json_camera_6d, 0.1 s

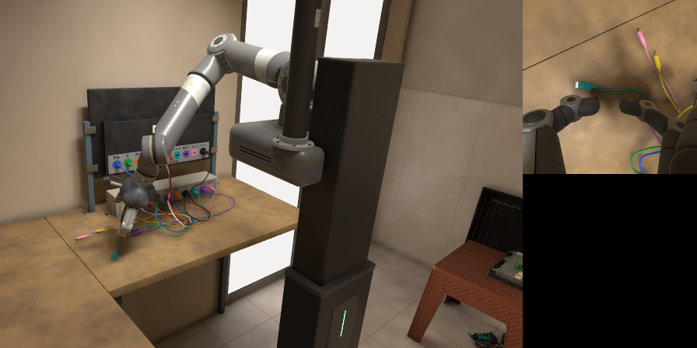R -426 162 1232, -46 82 33, -20 -46 86, 26, tips 0 -26 157, 30 125 157, 0 23 160, -30 125 157. Base. Camera 675, 8 -94 -33
{"arm": {"position": [-0.426, 0.162, 1.232], "rotation": [-0.865, -0.329, -0.379, -0.202, -0.462, 0.863], "gripper": 0.026, "thumb": [0.000, -0.026, 0.157], "index": [0.030, 0.125, 0.157], "middle": [0.000, 0.023, 0.160], "ring": [-0.030, 0.125, 0.157]}, "base": [0.000, 0.000, 0.000]}

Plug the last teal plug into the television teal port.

{"arm": {"position": [-0.425, 0.163, 1.239], "rotation": [-0.740, -0.327, -0.587, -0.424, -0.451, 0.786], "gripper": 0.026, "thumb": [0.000, -0.026, 0.157], "index": [0.030, 0.125, 0.157], "middle": [0.000, 0.023, 0.160], "ring": [-0.030, 0.125, 0.157]}, "base": [0.000, 0.000, 0.000]}
